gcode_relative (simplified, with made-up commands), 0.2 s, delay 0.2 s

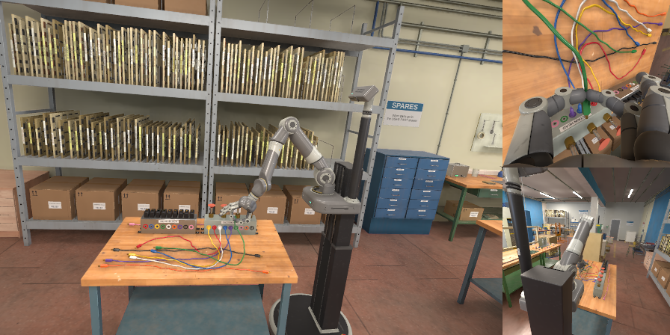R 615 50 197, 53 -6 -85, 83 -16 53, 0, tips 0 -12 159, 30 95 176, 0 9 162, -30 95 176. Base. Camera 830 1587 925, -18 -95 -24, -98 16 8

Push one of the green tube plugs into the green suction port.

G91 G1 X-9.6 Y-26.4 Z-36.9 A0.2 B3.0 C2.5 S0.1
